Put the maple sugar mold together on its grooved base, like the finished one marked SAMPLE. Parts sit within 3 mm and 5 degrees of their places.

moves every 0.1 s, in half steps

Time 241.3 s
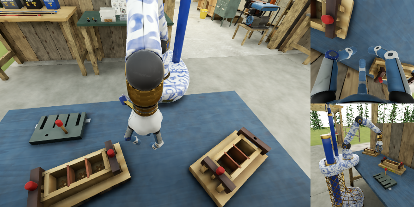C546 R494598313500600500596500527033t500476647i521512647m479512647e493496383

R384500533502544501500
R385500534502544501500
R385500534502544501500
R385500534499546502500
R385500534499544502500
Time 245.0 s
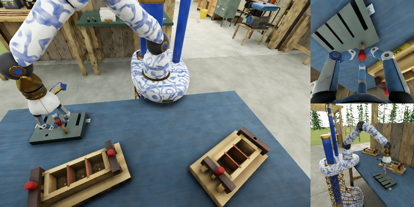C546 R409615339500600500564500423015t500484645i513507645m486508645e460510385

R500486500
R500468500i484492491
R504446501t500511495
R513428499
R539416496
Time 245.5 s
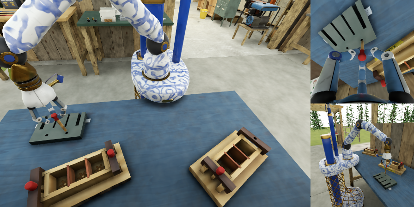C546 R410604339500600500564500423015t500484645i513507644m486508645e464505388

R565416494
R589430494
R604444495501502498500
R612456493
R618466492501502498500
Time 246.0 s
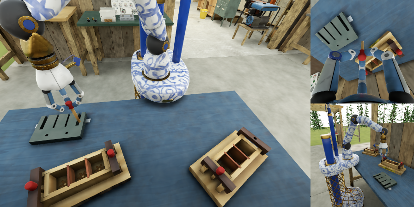C546 R435586337499600499563500423015t500484645i513507644m486508645e482492397

R621474492
R621478492501502498500
R622484493502502497500
R624486494
R623490491501502498500
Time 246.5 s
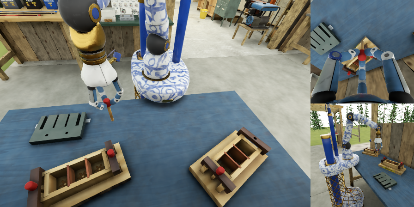C546 R468580335499600500562500422015t500484645i513507644m486508645e496487405

R623492491
R622496493
R624498494502502497500
R622498493
R623498491
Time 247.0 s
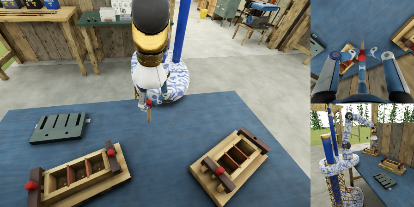C546 R502579333499600501561501420015t500484645i513507644m486508645e504486408

R623500491
R623500491500502497500
R622500493
R622500493501502498500
R622502493
